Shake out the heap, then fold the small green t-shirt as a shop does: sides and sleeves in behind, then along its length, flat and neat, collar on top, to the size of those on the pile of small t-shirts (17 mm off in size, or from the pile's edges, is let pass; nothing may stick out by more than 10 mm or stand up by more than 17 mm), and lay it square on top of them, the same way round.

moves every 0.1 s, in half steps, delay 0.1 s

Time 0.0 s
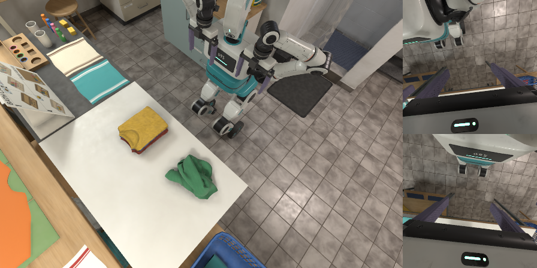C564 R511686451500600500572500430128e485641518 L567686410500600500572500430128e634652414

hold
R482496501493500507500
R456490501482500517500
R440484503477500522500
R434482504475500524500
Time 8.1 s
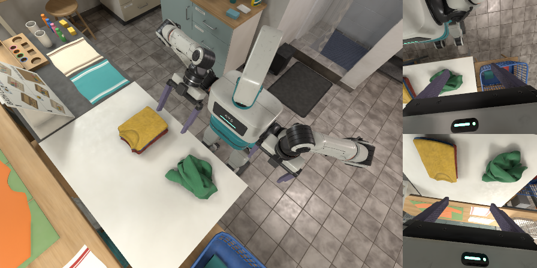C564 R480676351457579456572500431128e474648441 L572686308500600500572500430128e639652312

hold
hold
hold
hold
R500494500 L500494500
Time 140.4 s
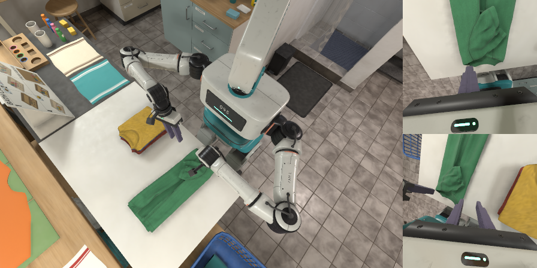C564 R485719351524594476421534552039e430674430 L529733326518597518428500570000e573668263

hold
hold
L498518502
L499538504
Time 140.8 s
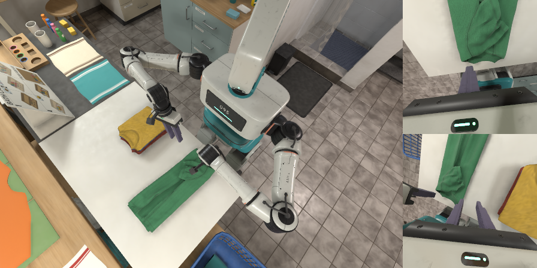C564 R485719351524594476421534552039e430674430 L530734327519596520428500570000e572669263

L501546504e496516501
L501544504
L500532502
L500520502
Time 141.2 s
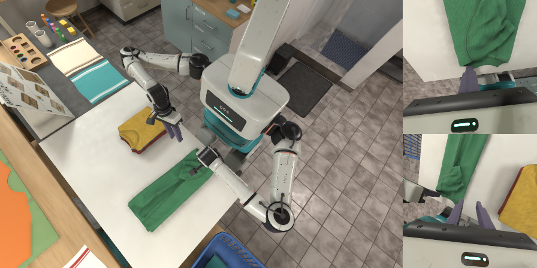C564 R485719351524594476421534552039e430675430 L530743328520596520428500570000e571672263

L502516502
L502516502
hold
hold
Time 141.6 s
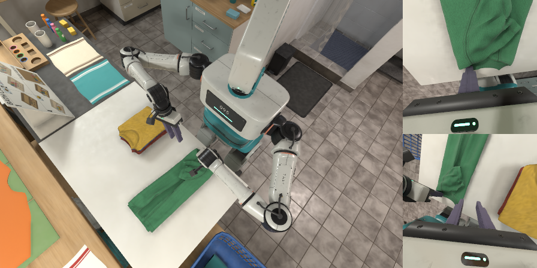C564 R485719351524594476421534552039e430674430 L531747329520596520428500570000e571675263

L500502500
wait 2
L507502503
L513502508
L516502510
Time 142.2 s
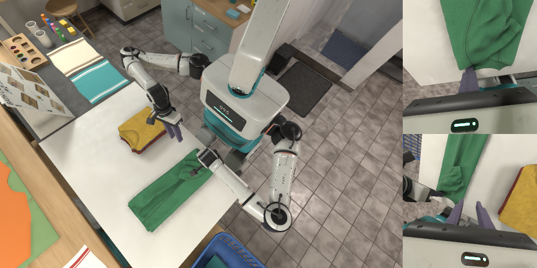C564 R485719351524594476421534552039e430675430 L531748329519596520428500570000e571675263

L516502510
L518502511500500500500
L518502509
L518502509
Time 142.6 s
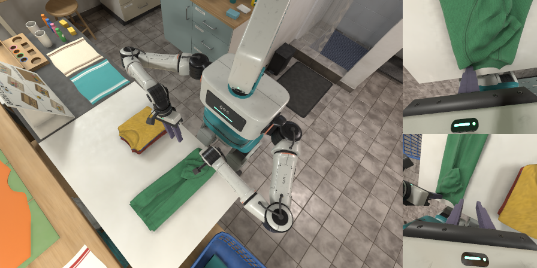C564 R485719351524594476421534552039e430675430 L534748331519596520428500570000e572675263

L516502510
L516502510
L516502510
L511502506
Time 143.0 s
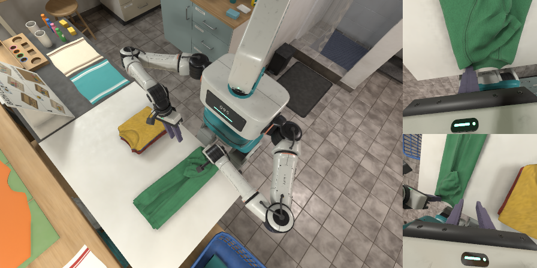C564 R485719351524594476421534552039e430675430 L537748333519596519428500570000e573675263

hold
hold
R509510466501500504490
R519518430501500506481
